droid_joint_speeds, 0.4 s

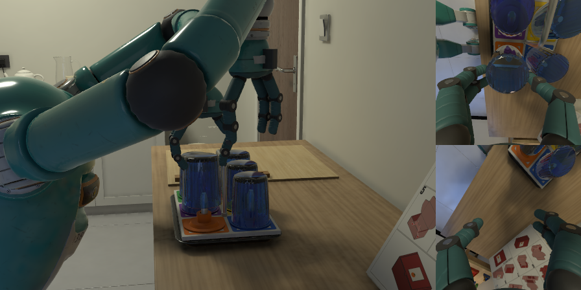R joints 134 77 -61 102 117 -115 18, 454 -223 263, -1 0 -100, 71 71 0, 87, tips 0 -53 146, 12 51 147, -12 51 146. L joints 152 41 -87 103 -59 83 92, 391 -50 169, 0 -1 -100, 100 2 0, 62, tips 0 39 145, 12 -42 146, -12 -38 146. Torso joints 317. Base. Camera 296 -1071 436, 12 97 -22, 99 -12 -1

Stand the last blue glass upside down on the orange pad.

[0.00, 0.00, 0.00, 0.00, 0.00, 0.00, 0.00, 0.30, 0.000, 0.000, 0.000, 0.000, 0.000, 0.000, 0.000, 0.000, 0.000, -0.04, -0.06, -0.04, 0.00, -0.05, -0.03, 0.02, 0.63, 0.000, 0.000, 0.000, 0.000, 0.000, 0.000, 0.000, 0.000, 0.000, 0.000, 0.000, 0.000, 0.000]
